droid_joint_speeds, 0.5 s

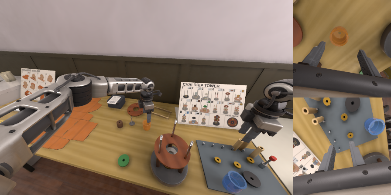R joints 116 56 -125 96 -78 76 -45, 460 -320 202, 0 -1 -100, -98 18 0, 33. L joints 90 17 -106 60 -82 76 -18, 559 113 130, 0 0 -100, -88 -48 0, 75. Torso joints 457. Base. Camera 127 19 550, 82 18 -54, 21 -98 0

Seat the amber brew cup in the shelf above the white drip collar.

[0.00, 0.00, 0.00, 0.00, 0.00, 0.00, 0.00, 0.70, -0.15, -0.07, -0.03, -0.20, -0.04, -0.11, -0.09, 0.32, 0.000, 0.000, 0.000, 0.000]
